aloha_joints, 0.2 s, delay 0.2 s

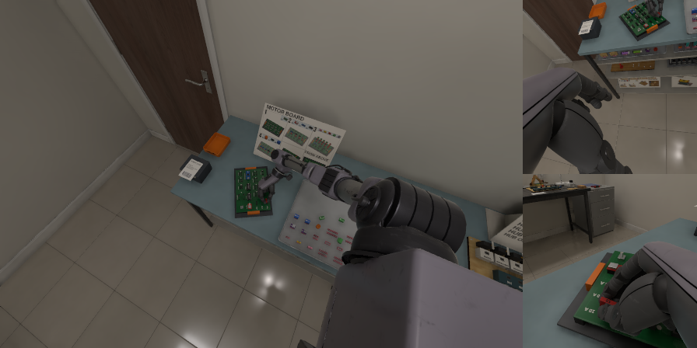R joints 5 35 52 94 -77 -65, 324 -396 41, -29 53 -80, 83 56 7, 0, tips 16 41 123, 21 56 125, 5 52 124, -12 43 56, -28 40 51. L joints 4 47 139 74 -100 -6, 347 280 370, -23 8 -97, -55 81 20, 96, tips 15 12 123, 26 -105 124, 5 -106 125, -16 -106 122, -40 -102 103. Torso joints 659. Base. Head -64 60. Camera 189 -60 936, 22 -45 -87, -90 -44 0
[0.063, 0.817, 2.432, 1.298, -1.747, -0.097, 1.00, 0.015, 0.012, 0.123, 0.026, -0.105, 0.124, 0.005, -0.106, 0.125, -0.016, -0.106, 0.122, -0.040, -0.102, 0.103, 0.089, 0.607, 0.908, 1.641, -1.351, -1.130, 0.00, 0.016, 0.041, 0.123, 0.021, 0.056, 0.125, 0.005, 0.052, 0.124, -0.012, 0.043, 0.056, -0.028, 0.040, 0.051, 0.659, 0.000, 0.000, 0.000, -1.118, 1.049]

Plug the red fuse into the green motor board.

[0.061, 0.821, 2.433, 1.300, -1.743, -0.095, 1.00, 0.015, 0.012, 0.123, 0.026, -0.105, 0.124, 0.005, -0.106, 0.125, -0.016, -0.106, 0.122, -0.040, -0.102, 0.103, -0.039, 0.623, 1.121, 1.592, -1.204, -1.080, 0.00, 0.020, 0.072, 0.108, 0.020, 0.038, 0.117, 0.005, 0.037, 0.115, -0.012, 0.043, 0.056, -0.028, 0.041, 0.051, 0.659, 0.000, 0.000, 0.000, -1.117, 1.049]
